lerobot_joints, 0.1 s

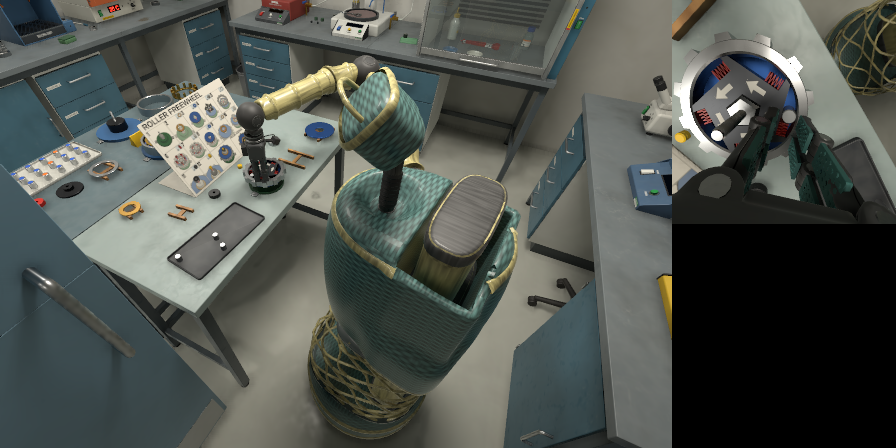R joints 116 41 79 121 -70 -86 32, 589 -77 87, 1 0 -100, -71 70 0, 25. Torso joints 465. Base. Camera -163 536 837, 38 -56 -74, -82 -57 2
{"j1.pos": 116.1, "j2.pos": 41.2, "j3.pos": 79.2, "j4.pos": 120.7, "j5.pos": -70.2, "j6.pos": -85.7, "j7.pos": 31.7, "grip.pos": 22, "t1.pos": 464.9, "forward.pos": 0.0, "left.pos": 0.0, "turn_left.pos": 0.0}

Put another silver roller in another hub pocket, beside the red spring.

{"j1.pos": 116.9, "j2.pos": 41.0, "j3.pos": 79.4, "j4.pos": 120.4, "j5.pos": -69.3, "j6.pos": -86.1, "j7.pos": 31.6, "grip.pos": 29, "t1.pos": 464.9, "forward.pos": 0.0, "left.pos": 0.0, "turn_left.pos": 0.0}
